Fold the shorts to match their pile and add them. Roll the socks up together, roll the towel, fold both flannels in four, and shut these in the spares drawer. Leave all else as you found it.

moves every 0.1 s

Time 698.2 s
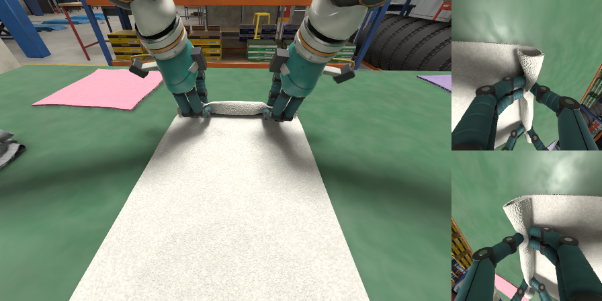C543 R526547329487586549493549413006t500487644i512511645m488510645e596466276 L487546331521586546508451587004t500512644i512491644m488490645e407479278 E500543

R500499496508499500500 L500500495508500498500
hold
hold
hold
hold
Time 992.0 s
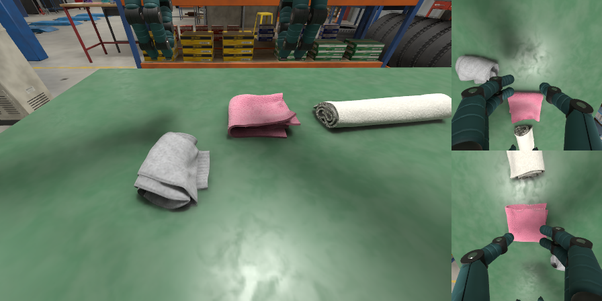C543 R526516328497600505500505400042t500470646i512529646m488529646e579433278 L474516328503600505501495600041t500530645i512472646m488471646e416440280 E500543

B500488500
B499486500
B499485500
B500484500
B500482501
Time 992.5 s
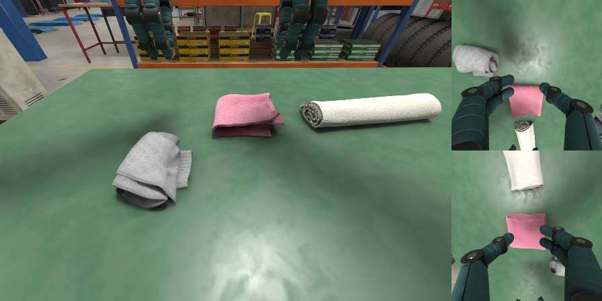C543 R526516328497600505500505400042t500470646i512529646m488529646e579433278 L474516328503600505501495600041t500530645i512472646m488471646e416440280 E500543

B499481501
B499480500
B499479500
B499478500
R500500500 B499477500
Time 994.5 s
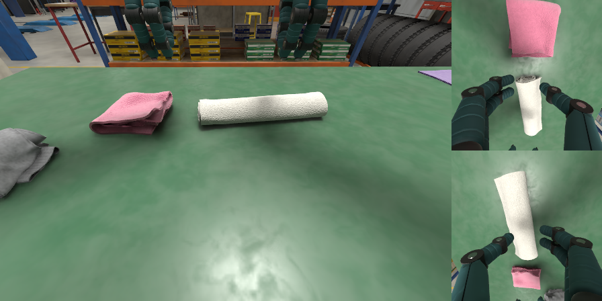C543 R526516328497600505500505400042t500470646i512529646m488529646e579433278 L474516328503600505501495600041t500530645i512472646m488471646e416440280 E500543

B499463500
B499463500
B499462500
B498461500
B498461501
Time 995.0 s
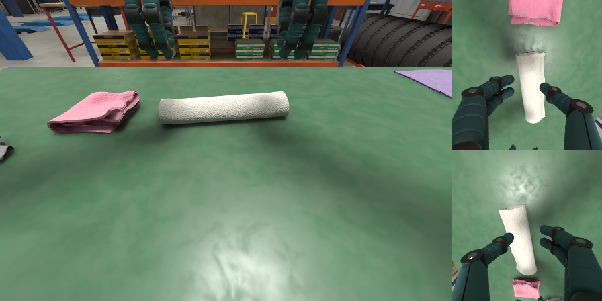C543 R526516328497600505500505400042t500470646i512529646m488529646e579433278 L474516328503600505501495600041t500530645i512472646m488471646e416440280 E500543

B499461501
B499461500
B498461500
B498460500
B499460500
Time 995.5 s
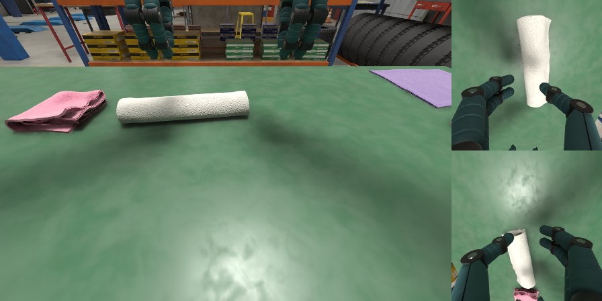C543 R526516328497600505500505400042t500470646i512529646m488529646e579433278 L474516328503600505501495600041t500530645i512472646m488471646e416440280 E500543

B499459500
B498459501
B498460501
B499460500
B499460500
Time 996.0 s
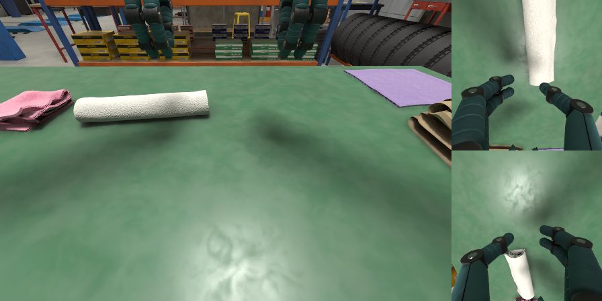C543 R526516328497600505500505400042t500470646i512529646m488529646e579433278 L474516328503600505501495600041t500530645i512472646m488471646e416440280 E500543

B498460500
B498459501
B499460501
B499460500
B498461500
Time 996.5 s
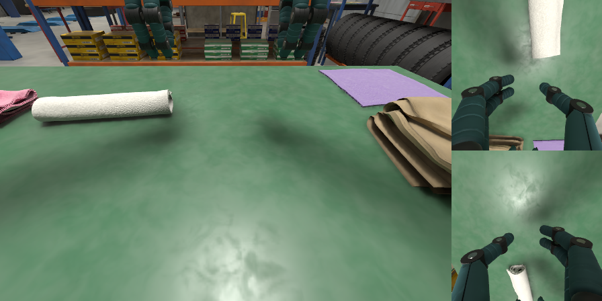C543 R526516328497600505500505400042t500470646i512529646m488529646e579433278 L474516328503600505501495600041t500530645i512472646m488471646e416440280 E500543

B498461500
B499461500
B499461500
B499461501
B499462501
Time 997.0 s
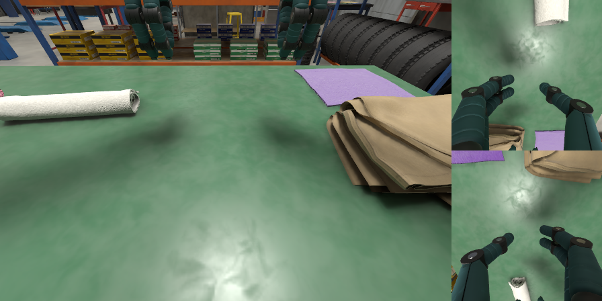C543 R526516328497600505500505400042t500470646i512529646m488529646e579433278 L474516328503600505501495600041t500530645i512472646m488471646e416440280 E500543

B498463500
B498464500
B499464500
B499464500
B499465500
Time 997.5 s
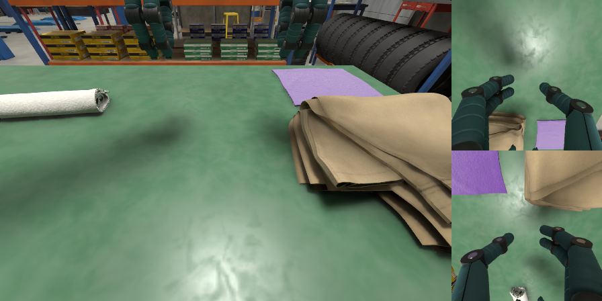C543 R526516328497600505500505400042t500470646i512529646m488529646e579433278 L474516328503600505501495600041t500530645i512472646m488471646e416440280 E500543

B499466501
B499467501
B498467500
B498468500
B499469500
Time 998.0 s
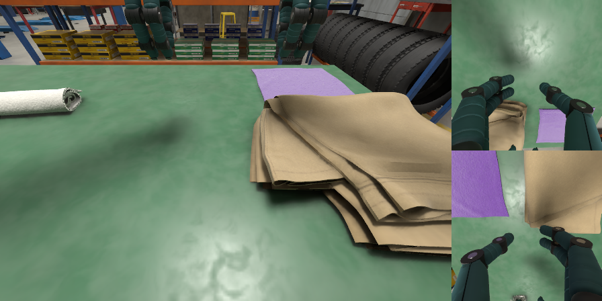C543 R526516328497600505500505400042t500470646i512529646m488529646e579433278 L474516328503600505501495600041t500530645i512472646m488471646e416440280 E500543

B499470500
B499471500
B499472501
B499472501
B499473500
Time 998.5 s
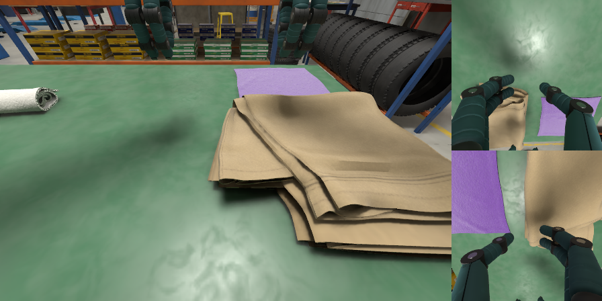C543 R526516328497600505500505400042t500470646i512529646m488529646e579433278 L474516328503600505501495600041t500530645i512472646m488471646e416440280 E500543

B499475500
B499476500
B499477500
B499478500
B499479500
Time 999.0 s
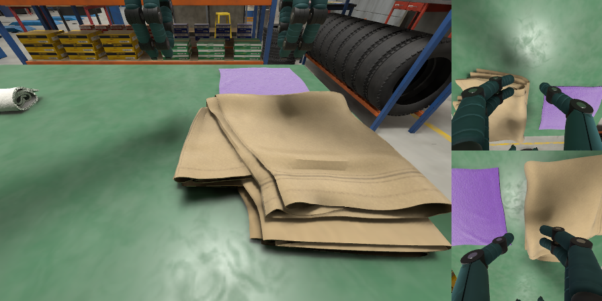C543 R526516328497600505500505400042t500470646i512529646m488529646e579433278 L474516328503600505501495600041t500530645i512472646m488471646e416440280 E500543

B500481500
B500482500
B499483500
B499484500
B500485500
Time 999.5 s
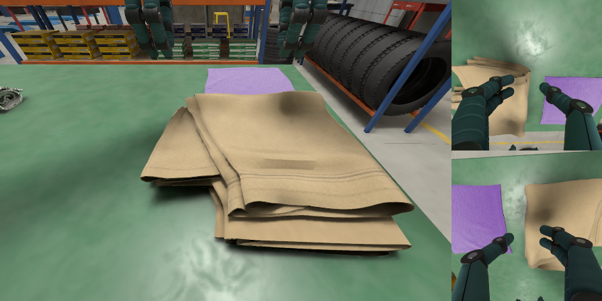C543 R526516328497600505500505400042t500470646i512529646m488529646e579433278 L474516328503600505501495600041t500530645i512472646m488471646e416440280 E500543

B500487501
B499488501
B499489500
B500490500
B500492500
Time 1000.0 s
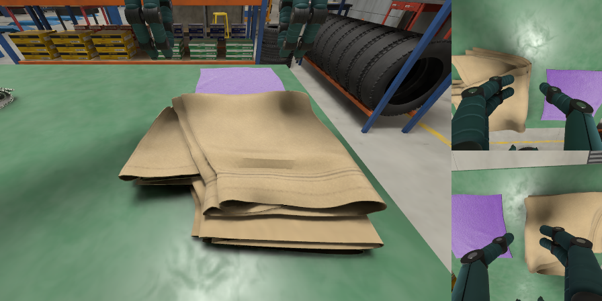C543 R526516328497600505500505400042t500470646i512529646m488529646e579433278 L474516328503600505501495600041t500530645i512472646m488471646e416440280 E500543

B500493500
B500495500
B500496500
B500497500
hold
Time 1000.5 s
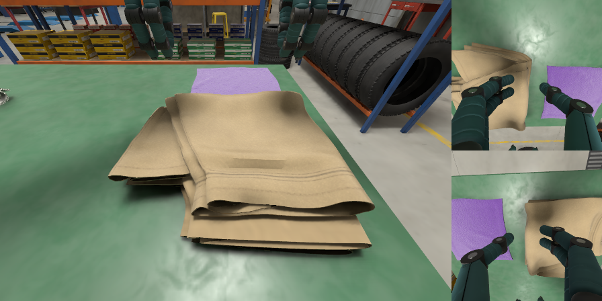C543 R526516328497600505500505400042t500470646i512529646m488529646e579433278 L474516328503600505501495600041t500530645i512472646m488471646e416440280 E500543

hold
hold
hold
B501499500
B502498500
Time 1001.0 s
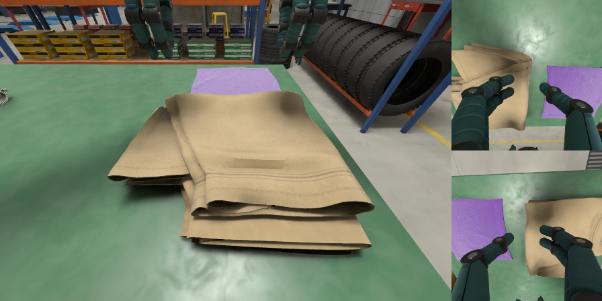C543 R526516328497600505500505400042t500470646i512529646m488529646e579433278 L474516328503600505501495600041t500530645i512472646m488471646e416440280 E500543

hold
hold
hold
hold
hold
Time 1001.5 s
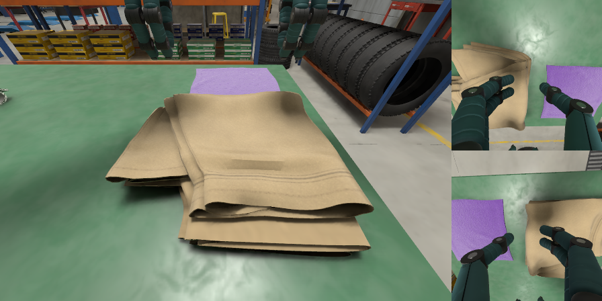C543 R526516328497600505500505400042t500470646i512529646m488529646e579433278 L474516328503600505501495600041t500530645i512472646m488471646e416440280 E500543

hold
hold
hold
hold
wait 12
R503501510 L504501509
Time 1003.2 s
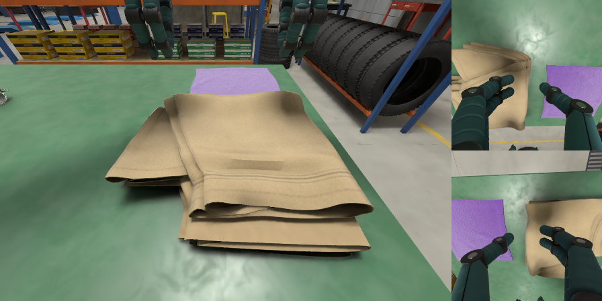C543 R526516329497600505500505400042t500470646i512529646m488529646e579433278 L474516329503600505501495600041t500530645i512472646m488471646e416440280 E500543

R507501521500499500500 L507502519500499500500
R509504526 L509504524
R509505526 L509505525501499500500
R508507525501499500500 L508507524501499500500
R507508524501498500500 L507508523501498500500
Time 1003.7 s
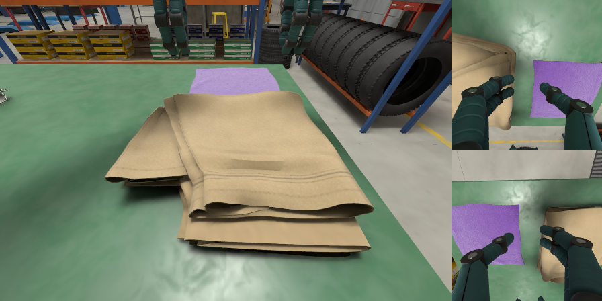C543 R531519342497600505502505400042t500470646i512529646m488529646e575440281 L479519342503600505499495600041t500530645i512472646m488471646e426446284 E500543

R506510522 L506510520
R504512520501499500500 L504512518501499501500
R502514516 L502514515
R500516512 L501516511500499500500
R499518510500500500500 L500519508
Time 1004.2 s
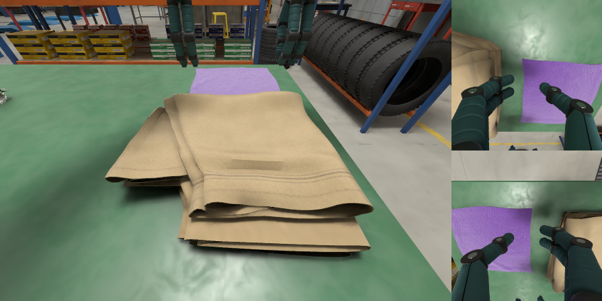C543 R532526351497600505503505400042t500470646i512529646m488529646e568450284 L481526350503600505497495600041t500530645i512472646m488471646e437454286 E500543

R499522508499500500500 L500522507500500500500
R500523506 L499523505499500500500
R500521504 L500521503
R500512502500500500500 L500512501
hold
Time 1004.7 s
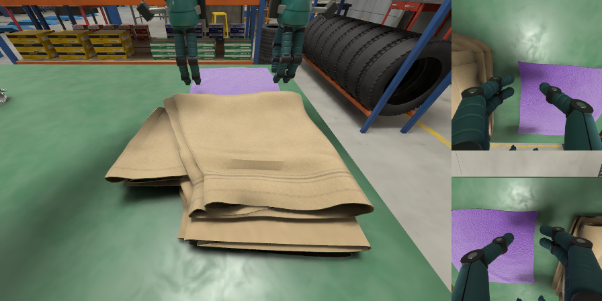C543 R532536354497600504503504400042t500470646i512529646m488529646e563459286 L481536352503600504497496600041t500530645i512472646m488471646e441462287 E500543

hold
hold
R500506499 L500506500
R500510499 L500510501
R500513499 L501513500
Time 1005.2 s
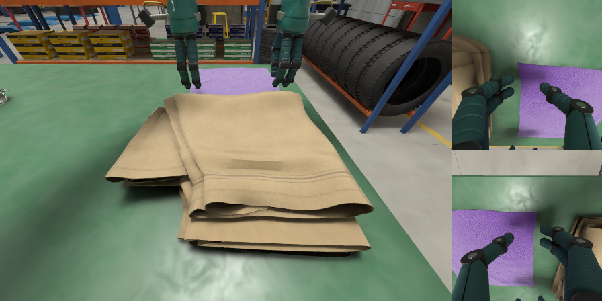C543 R532539353497600504503504400042t500470646i512529646m488529646e563460286 L480539352503600504497496600041t500530645i512472646m488471646e442464287 E500543

R500513499 L501513500
R500515499 L500515500499500500500
R500515500 L500515500
R500514500 L500514500
R500513500 L500514500
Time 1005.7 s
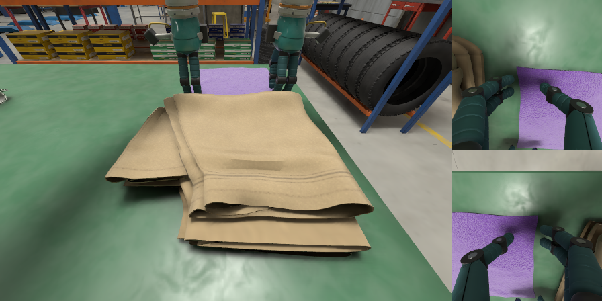C543 R532547353497600504503504400042t500470646i512529646m488529646e562465286 L481547352503600503497497600041t500530645i512472646m488471646e444469286 E500543

R500512500 L500513500
R500510500 L500511500
R500506500 L500506500
Li500499500
R500501500499500500500
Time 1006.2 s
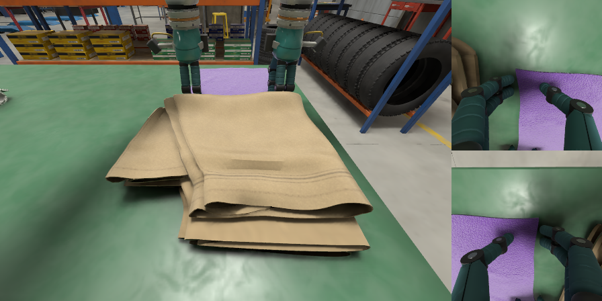C543 R532550353497600504503504400042t500470646i512529646m488529646e561469286 L481550352503600504497496600041t500530645i512472646m488471646e446472286 E500543

hold
Li500499501
Rt500505499i500496500m500496500 Lt500497501i500503501m500504501
R500501502t500505500m500495500 L500502501t500496500i500504500m500504500
R500501503t500505500i500496500 L500502502t500495500i500504500m500505500
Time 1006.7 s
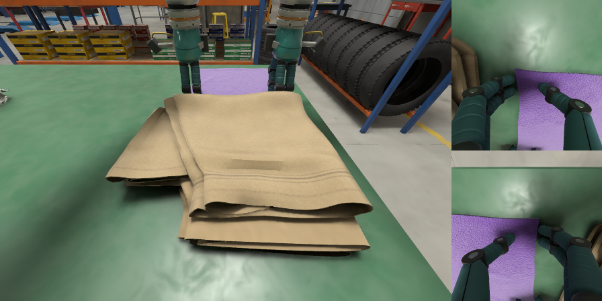C543 R532550354497600503503503400036t500473645i512526646m488526646e560469286 L481550352503600504497496600036t500528646i512473646m488474647e447472286 E500543

R500501504501500500500t500505500i500496500m500495500 L500503503501500500500t500495500i500505500m500505500
R500501504t500505500i500496500m500495500 L500503503t500495500i500504500m500505500
R500501504t500505500i500496500 L500502503t500495500i500504500m500505500
R500501504501500500500t500505500i500496500m500495500 L500503503t500495500i500504500m500505500
R500501503t500505500i500496500m500495500 L499503503501500500500t500495500i500504500m500505500
